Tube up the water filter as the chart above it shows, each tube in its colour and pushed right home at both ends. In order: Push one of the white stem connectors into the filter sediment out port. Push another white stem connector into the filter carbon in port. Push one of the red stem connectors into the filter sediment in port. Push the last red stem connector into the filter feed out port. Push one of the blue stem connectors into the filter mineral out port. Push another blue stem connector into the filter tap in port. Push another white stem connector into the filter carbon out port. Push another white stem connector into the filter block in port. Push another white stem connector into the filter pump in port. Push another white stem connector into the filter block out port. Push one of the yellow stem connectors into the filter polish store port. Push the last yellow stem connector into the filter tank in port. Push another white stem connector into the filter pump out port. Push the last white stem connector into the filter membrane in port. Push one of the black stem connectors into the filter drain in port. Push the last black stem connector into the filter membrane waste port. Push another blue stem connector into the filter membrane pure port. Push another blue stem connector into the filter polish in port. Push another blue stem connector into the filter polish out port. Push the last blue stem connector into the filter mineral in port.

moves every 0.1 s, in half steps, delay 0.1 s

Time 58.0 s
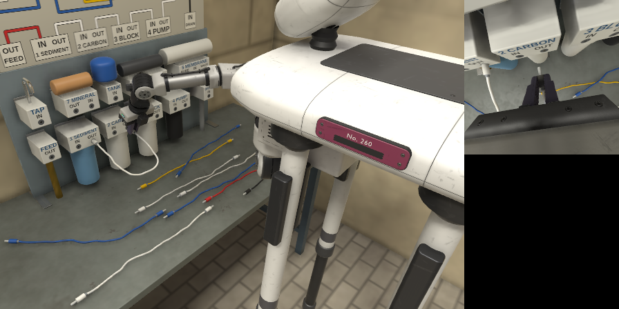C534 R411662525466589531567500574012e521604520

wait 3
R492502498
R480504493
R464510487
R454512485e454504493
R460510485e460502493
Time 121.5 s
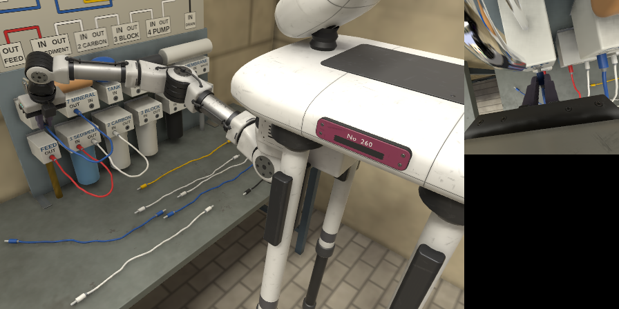C534 R358634482468590530567500574013e463599486

R479500519
hold
hold
R492502508
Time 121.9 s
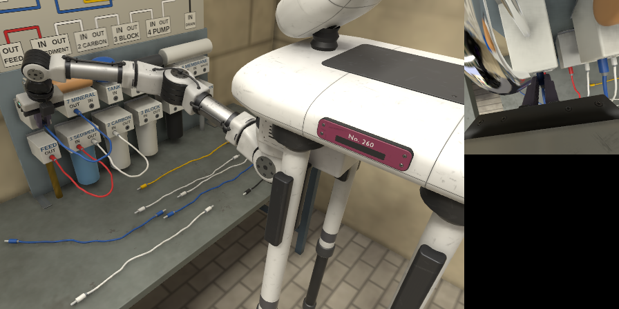C534 R357634483469591529568499574013e461599484

R498502504
R500502502
hold
hold
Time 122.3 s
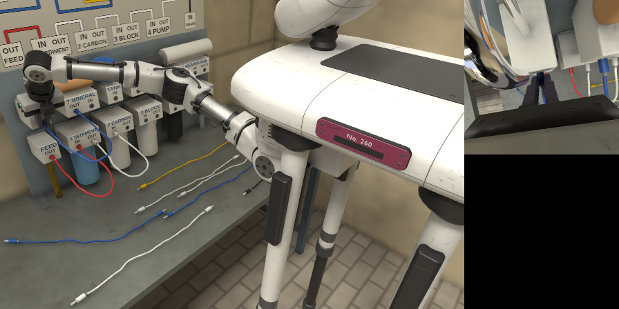C534 R357634483467590530567500574013e463599486

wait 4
R500500502500500500515
hold
hold
hold
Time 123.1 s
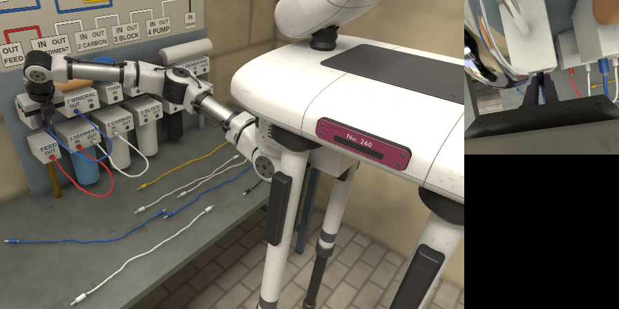C534 R357634483467590530567500574020e463599486

hold
hold
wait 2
R504492496
R510482490e510484502
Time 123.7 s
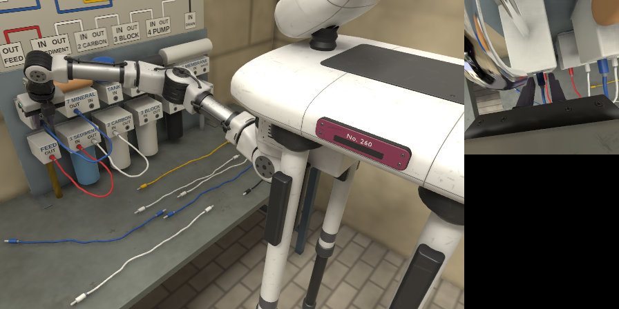C534 R357634483467590530567500574028e463599486

R528464487500498500500e524472513
R548454493500494500500e541468531
R573464524500484500500e572478564
R592484559500474500500e599492589
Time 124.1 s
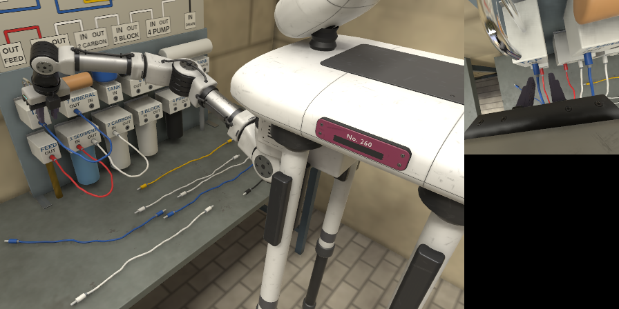C534 R367626483465589528563500578028e472593493

R602496579498468498500e615506594
R601500583498466498500e619514584
R602502581498466498500e620520572
R604502581500468500500
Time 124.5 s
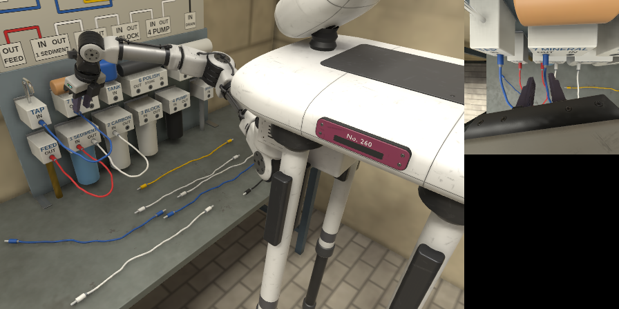C534 R388625500460590519543500590028e496595511

R603500583500468500500
R601500583500466498500e609536539
R601502583498466498500e603534529
R601502583498468498500e597536521
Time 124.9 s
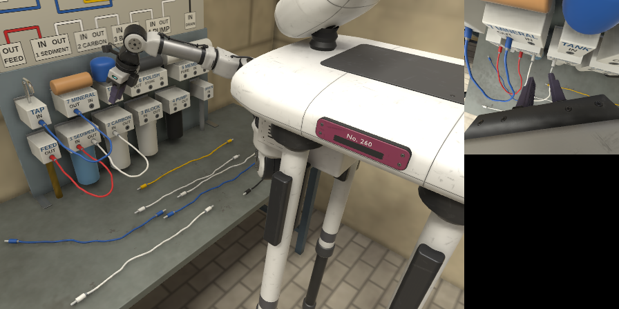C534 R409625517457590509520500598028e520603520

R601502583500468498500e588540515
R602502581500468498500e578538508
R602502581500468500500e576532502
R602504579500466500500e564530500
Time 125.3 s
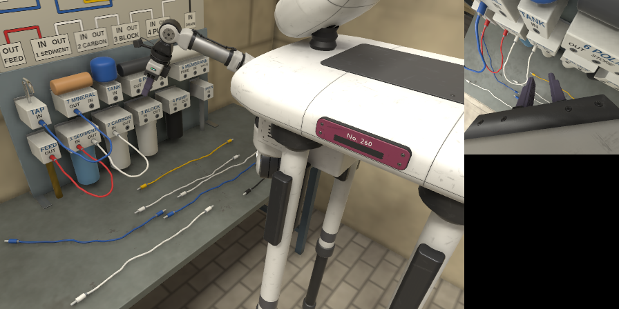C534 R428626533457590500499500600028e534609522

R604512573500464498500e558534498
R606526563500460498500e554534496
R601552539500458498500
R590574509502456500500
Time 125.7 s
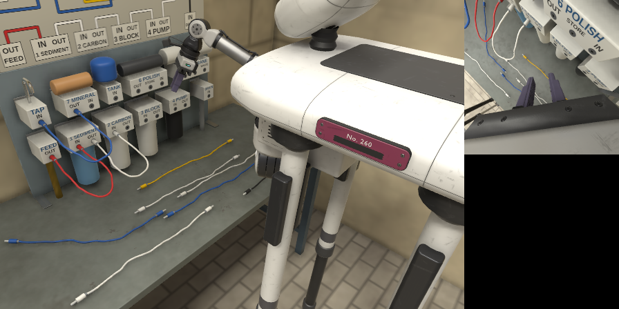C534 R450629547458590488472500596028e547616522

R561590470502460500500
R534600441500468498500e544570485
R510602422500474498500e532566485
R499598416500480498500e524562485
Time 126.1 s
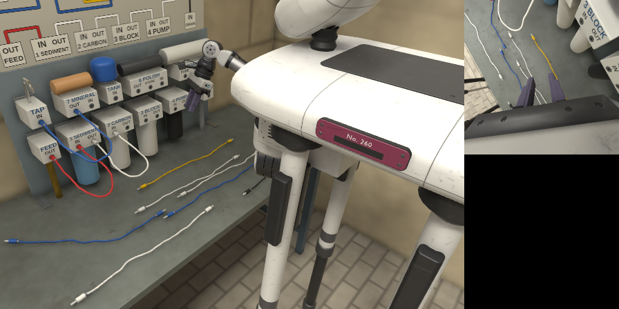C534 R462649540463590478448500585028e558631519

R493594412500482498500e518562485
R491592410500484500500e515560482
R491592410500484500500e509560482
R491594412500484500500e505562480
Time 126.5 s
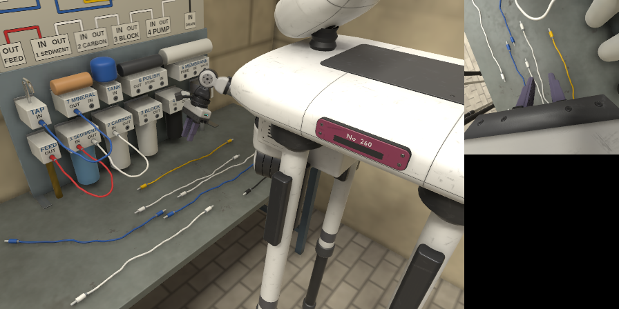C534 R461669521467591474437500578028e563644516

R491596418498486500500e503558480
R492596426498486498500
R494594444500490498500
R497590464500494500500
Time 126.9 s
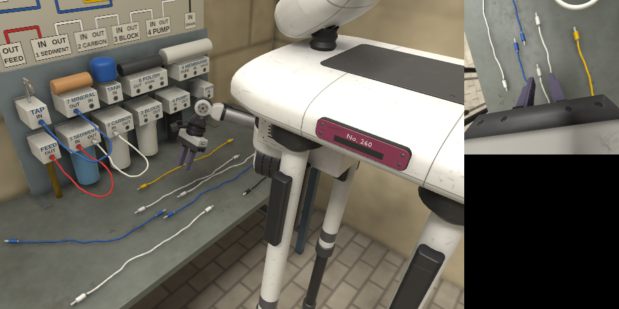C534 R459692503471591470429500570028e564660510

R499570482
R500544494500498500500
R500520500
hold
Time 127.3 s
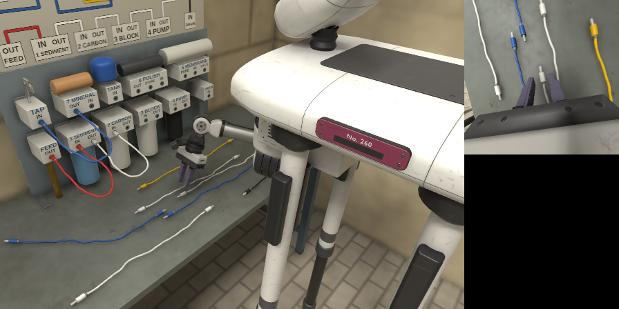C534 R458702501471591469428500569028e564665507

hold
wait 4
R500508498e504498500
R500518498e504504496
R500534496500498502500e504512490
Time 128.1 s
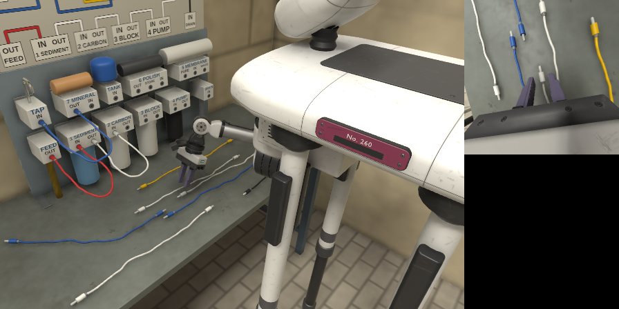C534 R459703501471591469428500569028e564665507

R498544496
R500544496
R500536498
R500522500
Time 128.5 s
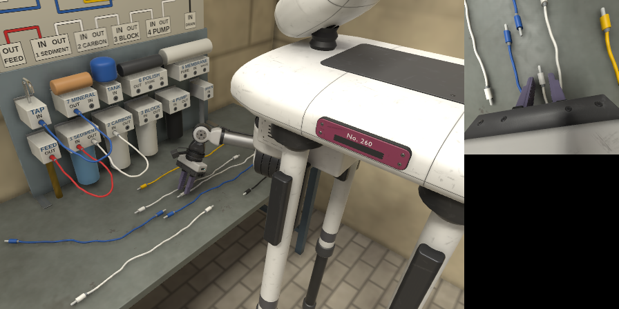C534 R458712500470590469427500569028e565669504

R500512500
hold
R500504500
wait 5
R500504500500500500472
hold
hold
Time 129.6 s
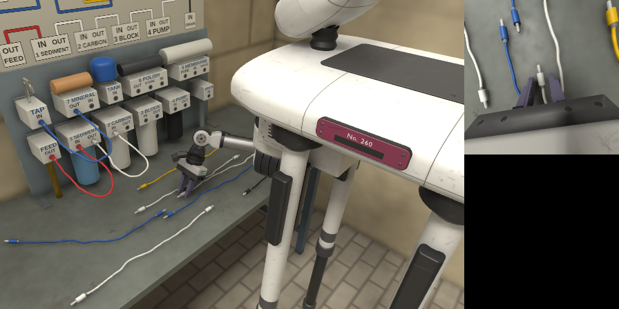C534 R458714500470590469427499569028e565670504

hold
hold
hold
hold
